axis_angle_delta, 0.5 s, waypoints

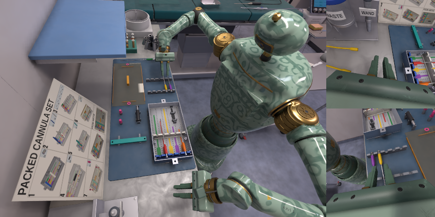R 381 -309 85, 16 68 -71, 98 -21 1, 20. L 576 299 124, 63 -30 -71, -44 -90 -1, 14. Base. Camera 698 327 727, -27 -51 -82, -93 36 9

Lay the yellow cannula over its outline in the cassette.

right position: 1.0 5.4 -3.6; rotation: 0.71 0.57 0.41 0.5
left position: 0.0 -0.1 0.0
